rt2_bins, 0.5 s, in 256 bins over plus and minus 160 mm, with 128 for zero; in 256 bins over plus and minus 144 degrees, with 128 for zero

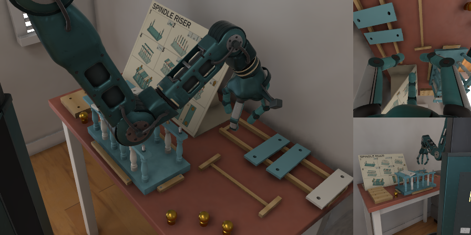R 452 185 167, -5 9 -99, -100 -4 5, 50, tips 0 -29 153, 25 14 152, -36 21 153. Base. Camera 266 -565 763, 3 78 -62, 100 -2 1

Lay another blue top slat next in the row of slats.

0 174 141 84 126 127 131 144 128 125 128 131 130 128 125 130 128 128 128 128
